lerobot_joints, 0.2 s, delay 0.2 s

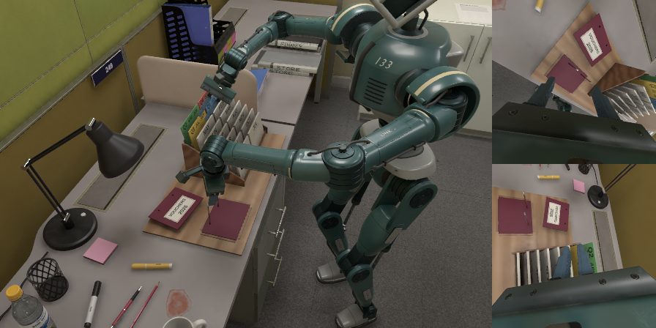R joints 66 60 -73 108 58 -51 -18, 560 -230 270, 62 27 -74, 77 -41 50, 13. L joints 85 20 -94 59 -78 67 -145, 606 76 228, 8 -34 -94, -3 -94 33, 70. Torso joints 467. Base. Camera 703 883 1047, -18 -72 -67, -96 26 -2
{"right_j1.pos": 66.3, "right_j2.pos": 60.1, "right_j3.pos": -73.2, "right_j4.pos": 107.9, "right_j5.pos": 58.2, "right_j6.pos": -51.3, "right_j7.pos": -17.7, "right_grip.pos": 12, "left_j1.pos": 84.5, "left_j2.pos": 20.3, "left_j3.pos": -93.5, "left_j4.pos": 59.2, "left_j5.pos": -78.4, "left_j6.pos": 67.1, "left_j7.pos": -145.3, "left_grip.pos": 64, "t1.pos": 467.0, "forward.pos": 0.0, "left.pos": 0.0, "turn_left.pos": 0.0}

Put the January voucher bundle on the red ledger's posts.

{"right_j1.pos": 57.0, "right_j2.pos": 56.3, "right_j3.pos": -63.1, "right_j4.pos": 101.0, "right_j5.pos": 75.5, "right_j6.pos": -69.0, "right_j7.pos": -20.2, "right_grip.pos": 12, "left_j1.pos": 84.6, "left_j2.pos": 20.3, "left_j3.pos": -93.5, "left_j4.pos": 59.2, "left_j5.pos": -78.4, "left_j6.pos": 67.2, "left_j7.pos": -145.2, "left_grip.pos": 64, "t1.pos": 466.6, "forward.pos": -0.1, "left.pos": 0.2, "turn_left.pos": 0.0}
